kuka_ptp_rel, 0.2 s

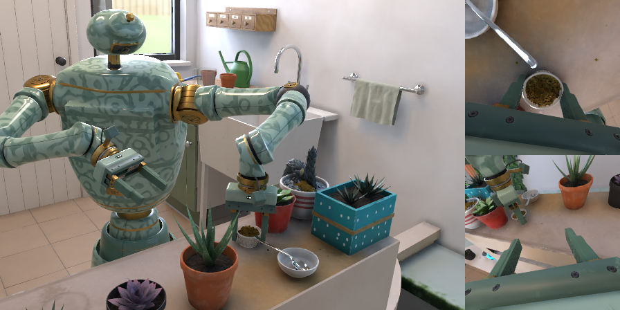R joints 85 4 -77 98 -148 50 18, 488 228 84, 31 86 -41, 94 -34 -1, 74. L joints -37 107 40 101 -108 91 -5, 475 455 -12, 3 0 -100, 0 -100 0, 54. Torso joints 231. Camera 1299 503 476, -94 -11 -33, -13 99 4

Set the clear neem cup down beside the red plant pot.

R: PTP_REL {A1 -0.01, A2 0.01, A3 0.01, A4 0.04, A5 -0.07, A6 0.02, A7 0.03}
L: PTP_REL {A1 0.08, A2 -0.02, A3 -0.01, A4 0.11, A5 -0.06, A6 0.09, A7 0.07}
L: GRIP(70.3)
